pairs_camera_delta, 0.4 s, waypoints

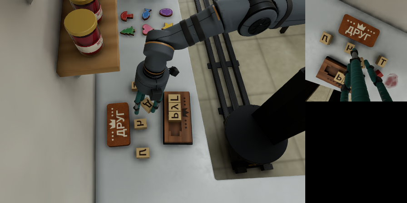R -31 17 813, -17 54 82, -94 -34 3, 56. Base. Camera 839, -2 -41 -91

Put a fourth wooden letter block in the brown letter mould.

position x=+77 y=+48 z=-25 rotation rx=-0.8 ry=-12.4 rz=-29.2 grip=-12
